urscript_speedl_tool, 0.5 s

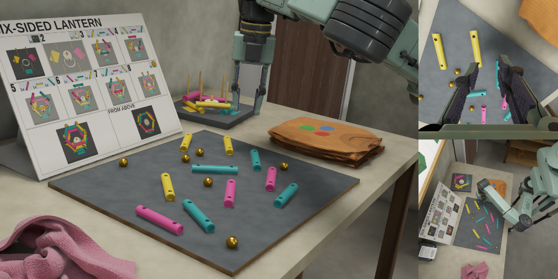R 106 296 1094, -1 100 1, 100 1 -7, 32. Base. Camera 415, 3 33 94, 100 -8 0

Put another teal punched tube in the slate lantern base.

speedl(in_tool([-0.114, 0.050, 0.106, 0.00, -0.01, -0.14]), a=5)
rq_move(186)
set_base([0.000, 0.000, 0.000])
